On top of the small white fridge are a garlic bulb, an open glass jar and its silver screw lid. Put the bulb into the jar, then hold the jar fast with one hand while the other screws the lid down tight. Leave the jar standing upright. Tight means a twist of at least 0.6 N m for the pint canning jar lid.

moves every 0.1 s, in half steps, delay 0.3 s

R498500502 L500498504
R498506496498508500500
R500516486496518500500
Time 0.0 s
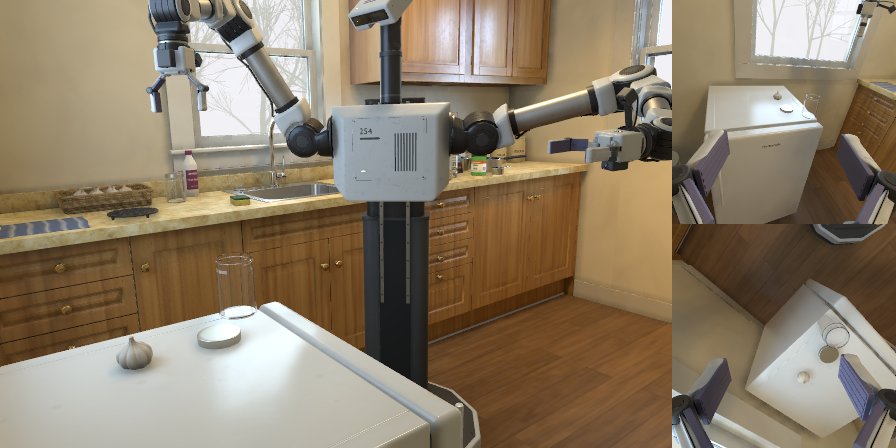C512 R415494530500600500598500481096e434432606 L609519483403507479478490597096e686487565

R500532470494532498500
R500544456490546498500
R498558444488560496500
R498566436484570496500
R498574428482576492500
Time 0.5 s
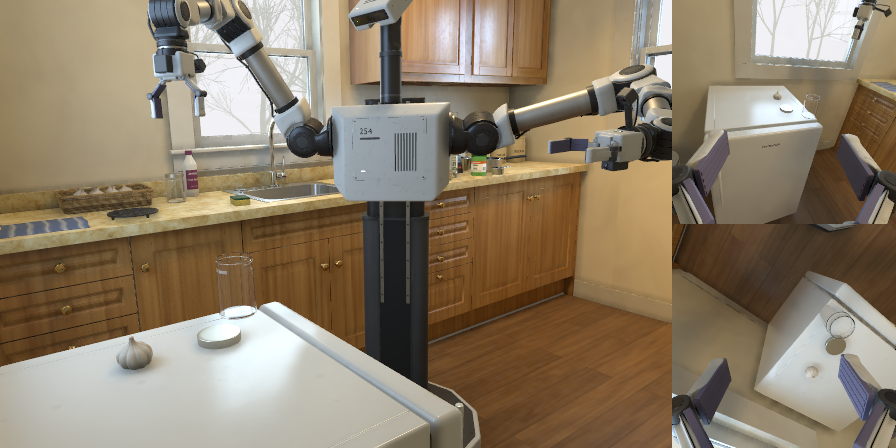C512 R416500524500600496592498461096e433433602 L610519483403507479478490597096e686487565

R498576424482578490500
R498576424482578488500
R500578424482580486500
R498576424482580484500
R498576424480580482500
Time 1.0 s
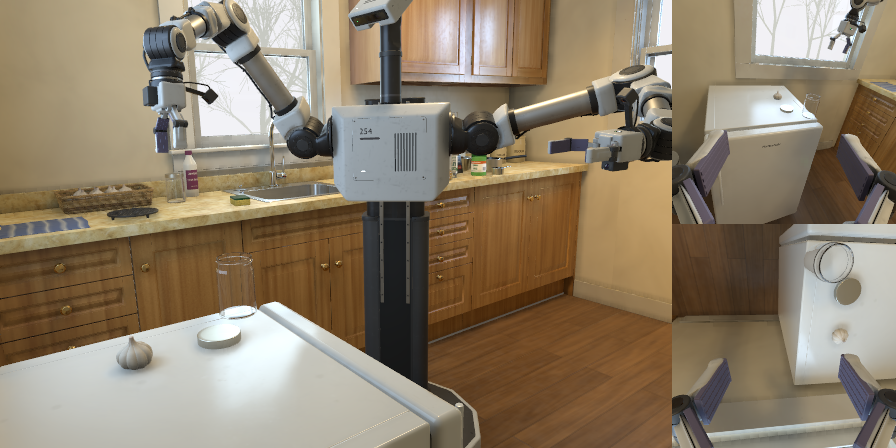C512 R415519505500599484549485414096e433439587 L609519483403507479478490597096e686487565

R498576426480578480500
R498576426480576478500
R498576424480576476500
R498576424480576474500
R500576424480574472500
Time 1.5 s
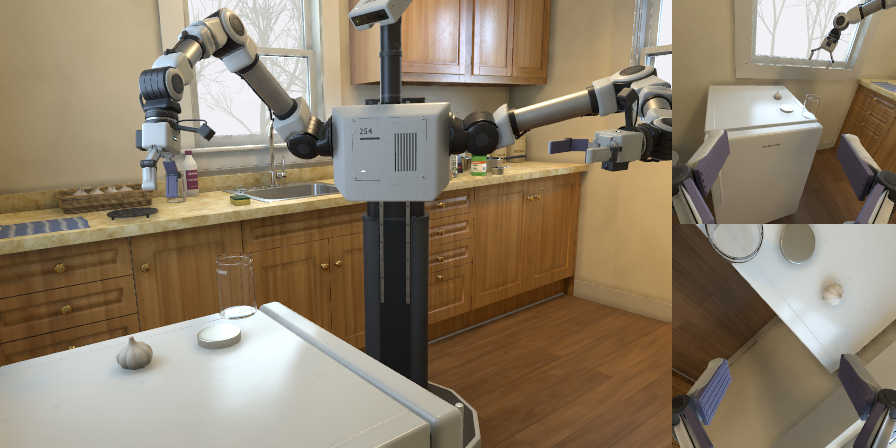C512 R415538485500595469481470407096e434449569 L609519483403507479478490597096e686487565

R498576424480574468500
R498576422480574466500
R498576424480572464500
R498574428480568464500
R498568432480564464500
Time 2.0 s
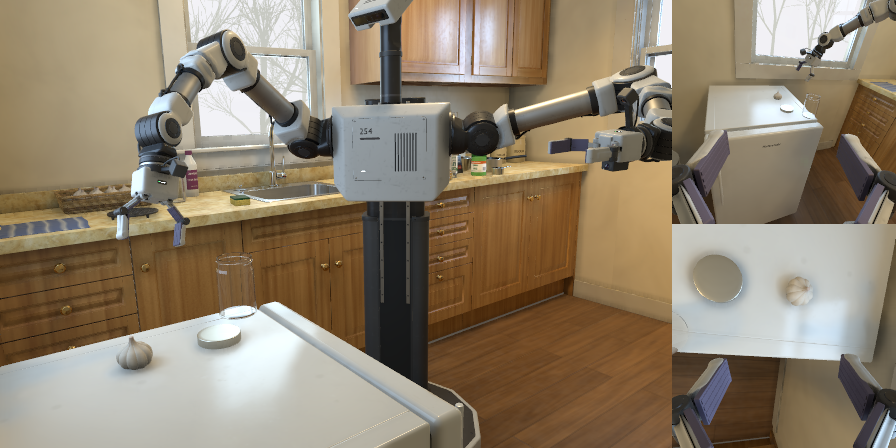C512 R415556467499590457426471439096e436461555 L610519483403507479478490597096e686487565

R498558442484554470500
R500548452486544474500
R500534466488532480500
R500520478492522486500
R498508490496512494500
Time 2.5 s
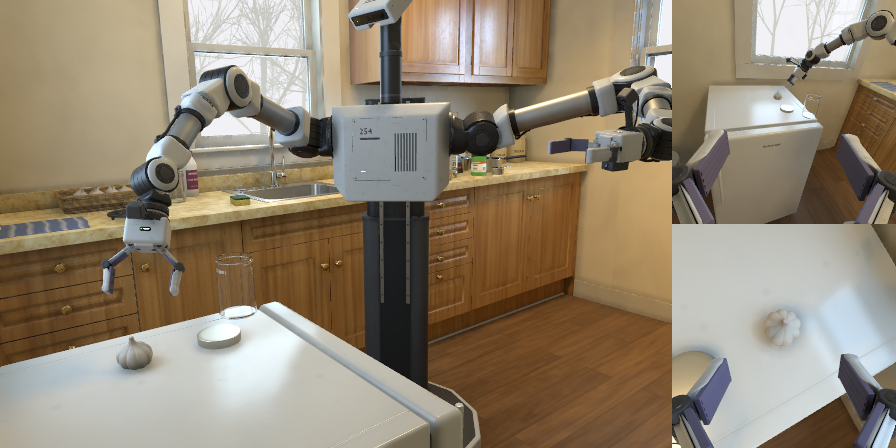C512 R415573450498585447401492490096e439482542 L609519483403507479478490597096e686488565

R498502498
hold
R500498502498500500500
hold
hold
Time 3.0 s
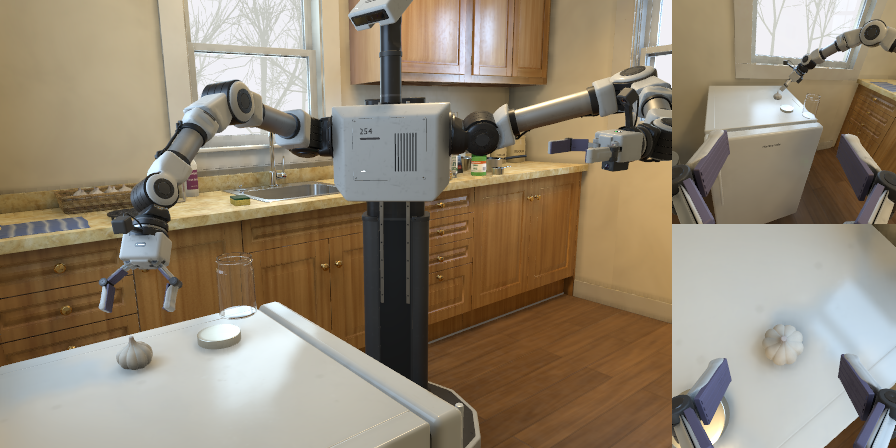C512 R415578445497582443400500504096e441490539 L610519483403507479478490597096e686488565

hold
hold
R498498506
R496498506
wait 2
R500502502500500500497
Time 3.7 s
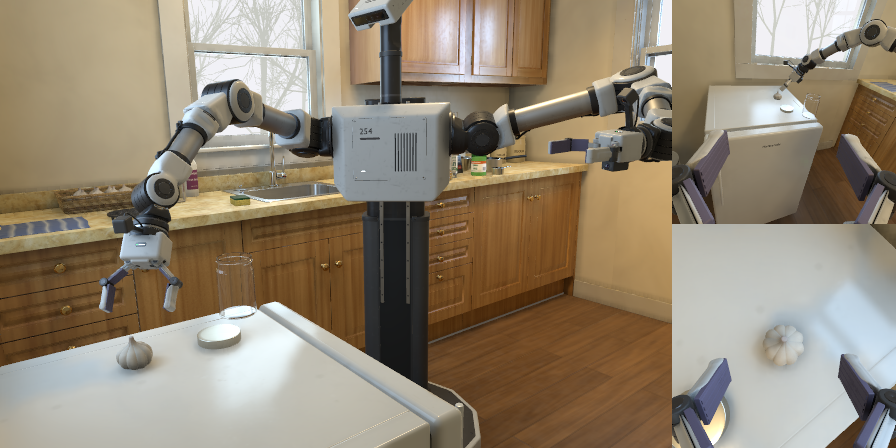C512 R415577446497582443400500504096e440489539 L610519483403507479478490597096e686488565

R500522496
R500544486500500500490
R500562480
R502564476498500500492
R500554480
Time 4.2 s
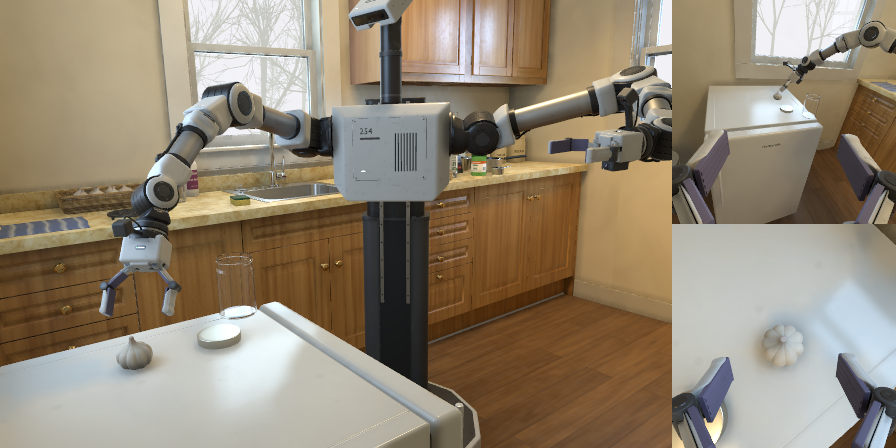C512 R415580445497582443400500504090e441491538 L610519483403507479478490597096e686488565

R500536484
R500516494
R500504500500500500500
hold
R498498504500500500473
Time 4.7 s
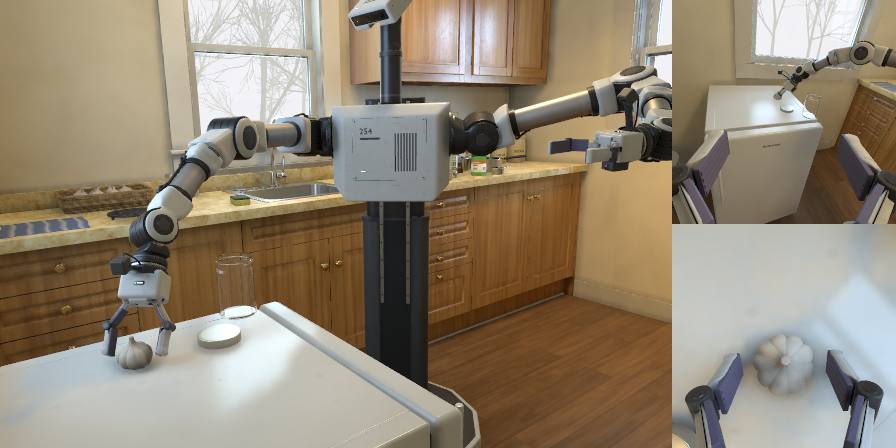C512 R416593439497582443400500504078e443509535 L609519483403507479478490597096e686488565

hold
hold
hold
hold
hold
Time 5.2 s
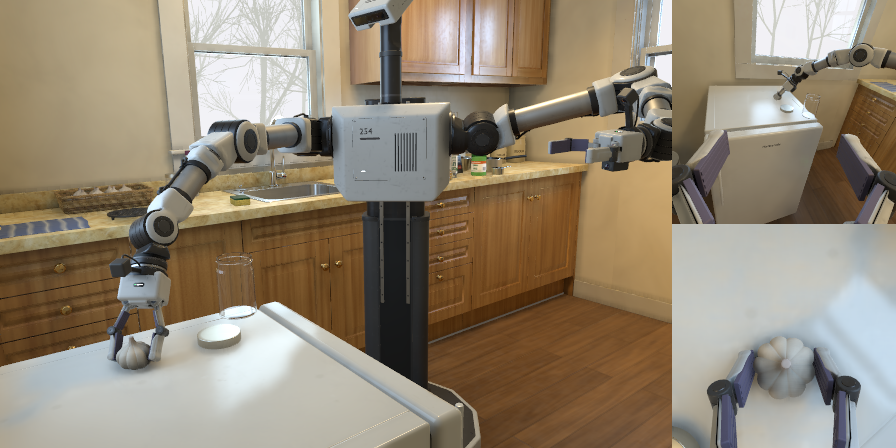C512 R416593439497582443400500504054e443511534 L610519483403507479478490597096e686488565

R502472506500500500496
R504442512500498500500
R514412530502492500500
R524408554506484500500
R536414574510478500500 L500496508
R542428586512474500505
